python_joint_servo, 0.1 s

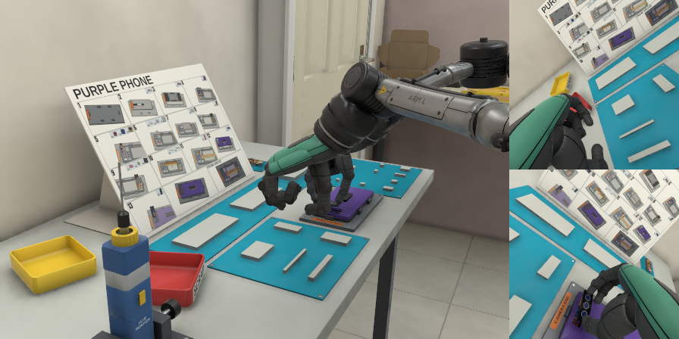R joints 93 15 -96 91 49 -77 84, 548 53 900, 0 0 -100, 100 -2 0, 27, tips 13 26 124, 24 72 126, 6 64 123, -11 43 56, -22 42 51. L joints 98 78 -91 119 61 -65 53, 508 301 960, 0 0 -100, -100 -9 0, 17, tips 17 -24 107, 17 -69 108, 7 -43 74, -10 -41 66, -21 -39 60. Torso joints 241. Base. Camera 216 945 1263, 46 -83 -31, -87 -49 1
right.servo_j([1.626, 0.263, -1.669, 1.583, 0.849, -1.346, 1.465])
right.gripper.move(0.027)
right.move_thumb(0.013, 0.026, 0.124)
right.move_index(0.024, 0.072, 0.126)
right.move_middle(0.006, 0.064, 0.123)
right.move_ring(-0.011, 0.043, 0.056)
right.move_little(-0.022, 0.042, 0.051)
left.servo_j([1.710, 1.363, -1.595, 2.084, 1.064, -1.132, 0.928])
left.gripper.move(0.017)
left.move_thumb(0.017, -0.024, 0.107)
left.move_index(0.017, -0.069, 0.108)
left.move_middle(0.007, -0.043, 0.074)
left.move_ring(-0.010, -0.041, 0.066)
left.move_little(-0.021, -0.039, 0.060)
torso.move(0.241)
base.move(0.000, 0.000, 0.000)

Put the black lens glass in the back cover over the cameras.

right.servo_j([1.629, 0.264, -1.666, 1.585, 0.853, -1.351, 1.463])
right.gripper.move(0.023)
right.move_thumb(0.015, 0.028, 0.124)
right.move_index(0.023, 0.067, 0.125)
right.move_middle(0.006, 0.068, 0.124)
right.move_ring(-0.009, 0.043, 0.056)
left.servo_j([1.709, 1.361, -1.596, 2.082, 1.063, -1.131, 0.928])
left.move_ring(-0.010, -0.041, 0.065)
left.move_little(-0.021, -0.039, 0.059)
